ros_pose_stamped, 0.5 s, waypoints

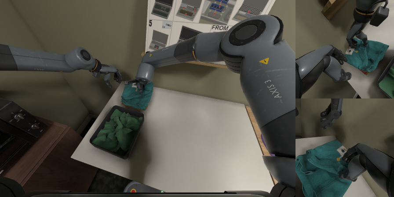R 637 50 97, 1 0 -100, 98 19 1, 38, tips 17 19 123, 26 74 124, 6 74 125, -15 74 121. L 616 193 168, 1 -1 -100, -76 65 -2, 38, tips 17 -19 123, 26 -74 125, 6 -74 125, -15 -74 121. Base. Head 0 49. Camera 128 0 587, 66 0 -75, 0 -100 0
right_pose: {position: {x: 0.6369, y: 0.0497, z: 0.0972}, orientation: {x: 0.636, y: 0.771, z: 0.005, w: 0.002}}
right_gripper: {position: 0.0385}
right_thumb: {thumb_x: 0.0171, thumb_y: 0.0193, thumb_z: 0.1233}
right_index: {index_x: 0.0260, index_y: 0.0741, index_z: 0.1243}
right_middle: {middle_x: 0.0056, middle_y: 0.0744, middle_z: 0.1247}
right_ring: {ring_x: -0.0150, ring_y: 0.0743, ring_z: 0.1208}
left_pose: {position: {x: 0.6163, y: 0.1928, z: 0.1678}, orientation: {x: -0.420, y: 0.907, z: -0.009, w: 0.003}}
left_gripper: {position: 0.0383}
left_thumb: {thumb_x: 0.0169, thumb_y: -0.0193, thumb_z: 0.1234}
left_index: {index_x: 0.0260, index_y: -0.0741, index_z: 0.1246}
left_middle: {middle_x: 0.0056, middle_y: -0.0743, middle_z: 0.1247}
left_ring: {ring_x: -0.0150, ring_y: -0.0742, ring_z: 0.1213}
base: {forward: 0.0000, left: 0.0000, turn_left: 0.000}
head: {pan: 0.000, tilt: 0.849}

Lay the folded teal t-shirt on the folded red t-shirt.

right_pose: {position: {x: 0.6369, y: 0.0493, z: 0.0871}, orientation: {x: 0.620, y: 0.784, z: 0.004, w: 0.001}}
right_thumb: {thumb_x: 0.0163, thumb_y: 0.0188, thumb_z: 0.1232}
right_index: {index_x: 0.0265, index_y: 0.0746, index_z: 0.1244}
right_middle: {middle_x: 0.0056, middle_y: 0.0743, middle_z: 0.1247}
right_ring: {ring_x: -0.0155, ring_y: 0.0743, ring_z: 0.1208}
left_pose: {position: {x: 0.6164, y: 0.1927, z: 0.1680}, orientation: {x: -0.420, y: 0.907, z: -0.009, w: 0.003}}
left_gripper: {position: 0.0385}
left_thumb: {thumb_x: 0.0168, thumb_y: -0.0195, thumb_z: 0.1234}
left_index: {index_x: 0.0261, index_y: -0.0744, index_z: 0.1250}
left_middle: {middle_x: 0.0056, middle_y: -0.0743, middle_z: 0.1252}
left_ring: {ring_x: -0.0152, ring_y: -0.0743, ring_z: 0.1213}
